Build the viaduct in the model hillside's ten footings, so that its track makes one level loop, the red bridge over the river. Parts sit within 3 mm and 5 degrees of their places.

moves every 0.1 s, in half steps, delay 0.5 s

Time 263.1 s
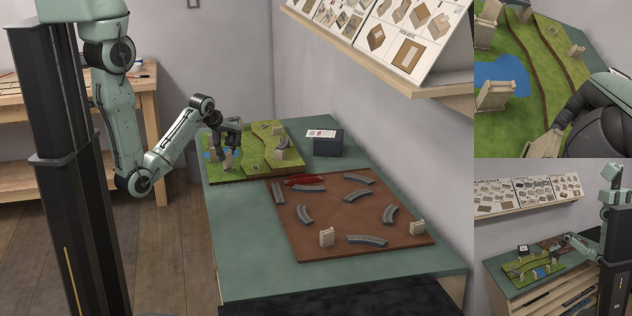C524 R470696691501600498563501577020t520530649i520582650m508554576r486552568e398680614

hold
hold
hold
R500502500t501506499i501494499
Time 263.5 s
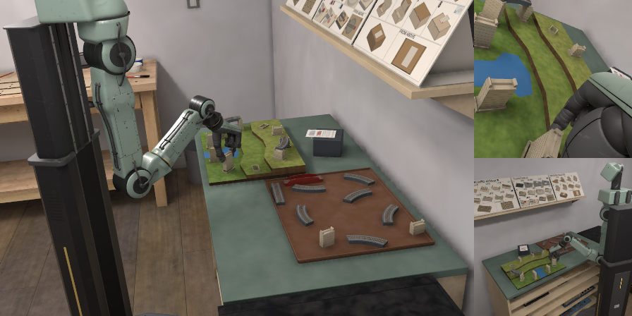C524 R470699691501600499563500577020t520530649i520582650m508554576r486552568e397680613

Rt500499500i500499500
Ri500501500
hold
Rt500499500i500501500
R500498500i500501500
R500494500t500495500i500505500m500500501r500500501
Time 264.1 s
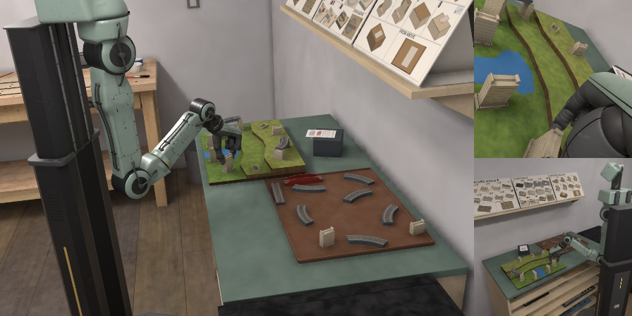C524 R470700691502600499563500577022t520528649i520584650m508554576r486552568e396680613

R502486499t500494500i500506500m500499506r500498505
R505468494t500496500m500500507r500499506
R510454484m500500507r500499506
R529458459500504500500m499500506r500499506
R550470432500508500500m499499505r500498505
R558484419500510500500m500499504r500498504
